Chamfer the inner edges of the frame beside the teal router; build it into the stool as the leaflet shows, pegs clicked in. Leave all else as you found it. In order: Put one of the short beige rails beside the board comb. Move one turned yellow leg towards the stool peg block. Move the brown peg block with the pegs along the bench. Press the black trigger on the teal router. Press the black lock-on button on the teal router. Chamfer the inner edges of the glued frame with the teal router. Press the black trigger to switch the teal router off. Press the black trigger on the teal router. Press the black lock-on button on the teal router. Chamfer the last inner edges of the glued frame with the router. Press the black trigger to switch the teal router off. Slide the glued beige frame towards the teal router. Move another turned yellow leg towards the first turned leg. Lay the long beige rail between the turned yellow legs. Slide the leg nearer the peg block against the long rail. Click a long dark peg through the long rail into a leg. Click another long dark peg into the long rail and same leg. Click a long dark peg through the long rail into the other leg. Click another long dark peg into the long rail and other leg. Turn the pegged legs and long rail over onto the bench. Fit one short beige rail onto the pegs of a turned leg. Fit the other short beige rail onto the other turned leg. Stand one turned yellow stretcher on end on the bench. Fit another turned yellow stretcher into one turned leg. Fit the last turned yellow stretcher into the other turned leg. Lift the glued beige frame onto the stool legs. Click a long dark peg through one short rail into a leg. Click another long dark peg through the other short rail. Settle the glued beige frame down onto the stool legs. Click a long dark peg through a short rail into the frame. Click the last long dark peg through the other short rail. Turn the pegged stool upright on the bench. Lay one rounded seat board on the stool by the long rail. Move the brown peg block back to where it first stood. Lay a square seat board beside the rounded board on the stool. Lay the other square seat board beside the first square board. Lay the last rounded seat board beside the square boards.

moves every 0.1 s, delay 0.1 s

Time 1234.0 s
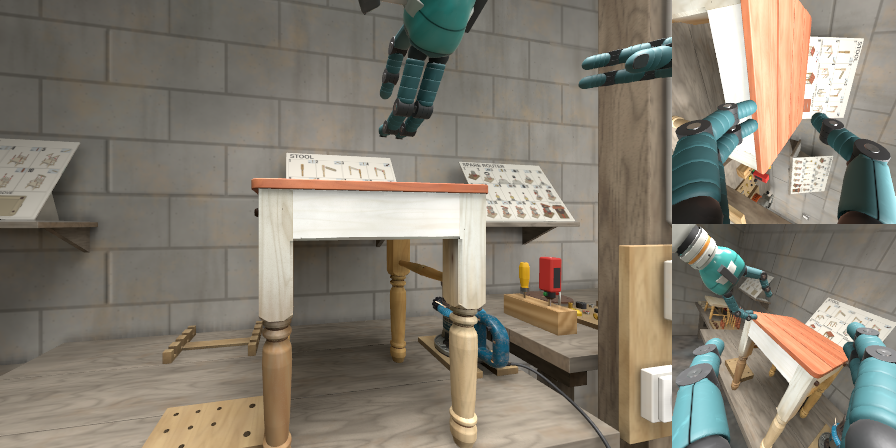C500 R581455316415492552551460577126t500425646i512574647m488574646e603525264 L521459332484542589496409542064t500541646i512460647m488461647e457438278 E498500

L500489479500511500500
L500489479499511500500
L500490479499510500500
L500492482500508500500
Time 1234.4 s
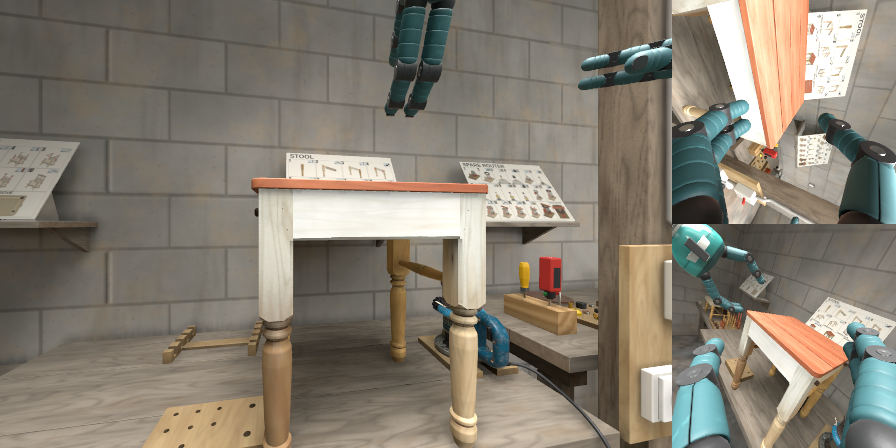C500 R581455316415492552551460577126t500425646i512574647m488574646e603525263 L521454322500542591504409542074t500546646i512455646m488455647e448435278 E498500

L500493488500506500500
L500496494500504500500
hold
hold
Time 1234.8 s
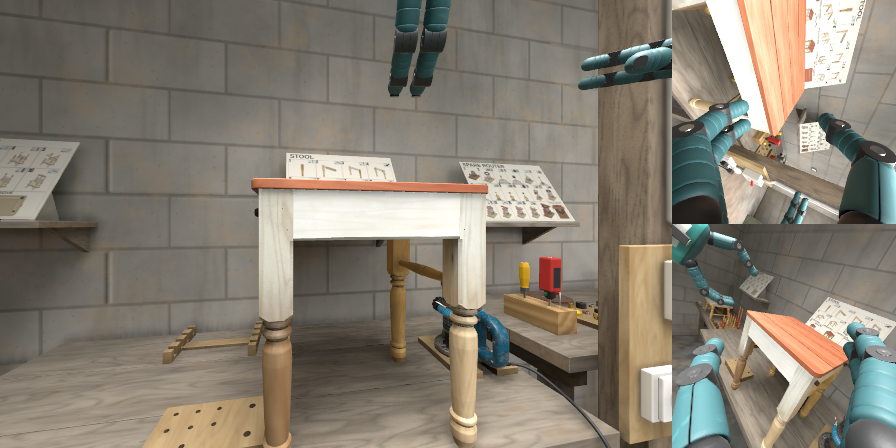C500 R581455316415492552551460577126t500425646i512574647m488574646e603525263 L521452317507542591507409541074t500546646i512455646m488455647e444433277 E498500

hold
hold
hold
hold
